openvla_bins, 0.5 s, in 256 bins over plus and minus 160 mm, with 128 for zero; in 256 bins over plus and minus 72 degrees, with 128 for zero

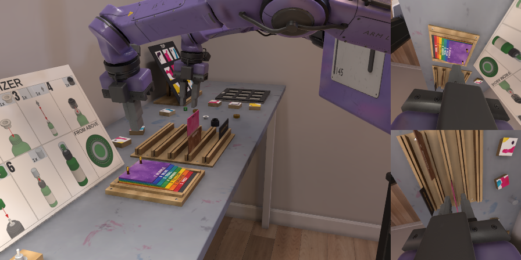R -20 -85 1145, -8 94 33, -95 -17 27, 25. L -128 -15 815, 10 82 57, -95 -9 30, 0. Base. Camera 1273, -1 -95 -32

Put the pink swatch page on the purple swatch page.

133 135 143 127 129 126 68 128 128 128 128 128 128 0 128 128 128
